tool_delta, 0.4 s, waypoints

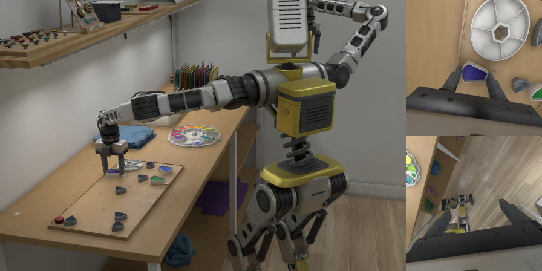R 425 434 2085, 0 100 0, 88 0 47, 110. L -352 777 1666, 0 100 0, 96 0 -29, 55. Base. Camera 1588, -1 36 93, 100 2 0

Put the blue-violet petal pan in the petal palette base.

R500500500 L500500489500500501496 B501500500
